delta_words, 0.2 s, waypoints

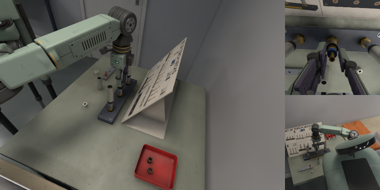R -42 405 471, 0 100 0, -28 0 -96, 23. Base. Camera 526, 10 71 70, 99 -14 0

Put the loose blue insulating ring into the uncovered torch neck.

R right 0 open 5 B500500500
